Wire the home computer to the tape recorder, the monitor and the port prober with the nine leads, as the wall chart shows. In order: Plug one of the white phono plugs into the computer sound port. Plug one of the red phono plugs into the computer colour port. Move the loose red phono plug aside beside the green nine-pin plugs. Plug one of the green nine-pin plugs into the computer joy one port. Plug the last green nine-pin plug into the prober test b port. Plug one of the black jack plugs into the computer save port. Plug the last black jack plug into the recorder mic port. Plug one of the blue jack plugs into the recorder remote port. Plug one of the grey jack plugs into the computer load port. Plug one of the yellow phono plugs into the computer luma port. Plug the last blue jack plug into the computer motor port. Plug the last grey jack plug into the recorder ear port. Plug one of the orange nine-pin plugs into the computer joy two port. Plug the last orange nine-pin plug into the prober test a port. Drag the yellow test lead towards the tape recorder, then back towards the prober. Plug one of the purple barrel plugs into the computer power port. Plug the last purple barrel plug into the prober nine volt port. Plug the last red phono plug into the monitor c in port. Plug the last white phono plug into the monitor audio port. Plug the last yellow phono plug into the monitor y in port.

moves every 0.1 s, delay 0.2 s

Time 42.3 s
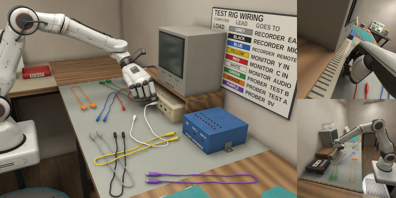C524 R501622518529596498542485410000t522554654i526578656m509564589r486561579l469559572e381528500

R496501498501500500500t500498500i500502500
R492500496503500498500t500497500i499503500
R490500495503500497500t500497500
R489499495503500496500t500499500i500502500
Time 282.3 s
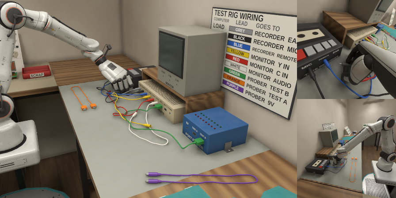C524 R465631575517595525580501440006t524547654i525587656m509562605r486557594l469555584e366524504

R500502499t500502501i500498501
Rt500504500i500495500
hold
Rt500504500i501495500
Ri501495500
Ri500499500
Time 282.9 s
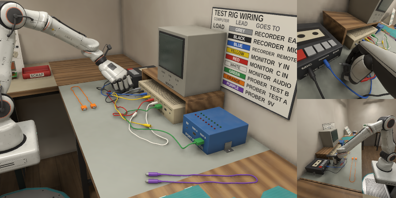C524 R465631575517595525580501440001t524550654i526583656m509561605r486557594l469555584e366524504

Rt500503498i500496498
Rt501513494i502487493m500500496r500501497l501501497
Rt503521489i505479488r500500496l501501496
Rt503523488i505478487m500500495r500500496
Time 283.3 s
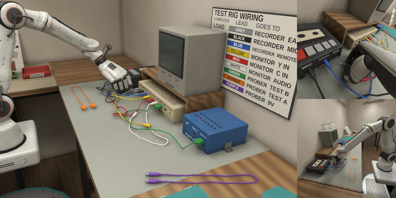C524 R465631575517595525580501440000t525552653i526580655m509561604r486557593l470555584e366524504

R500500499t503523488m500500495r500500496l501501496
R500496499i505479487r500500496
R500491499t503523488m500500496r500501496l501501497
R499485499t502522489i504479488m500500496r500501496l500501497
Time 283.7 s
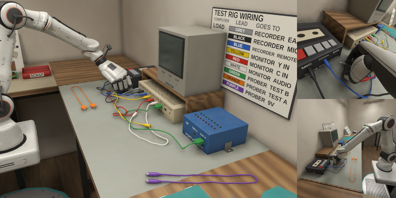C524 R465631575517595525580501440000t525553653i526578655m509562598r486557588l470557579e366524504

R498483499t502518491i504483491m500500496r499501496l500501497
R496483500t501514493i503486493m500500496r499501496l500501497
R496485500t501510495i502490495m500501496r499501496l500501497
R496487499m500501497r500501497l500501497
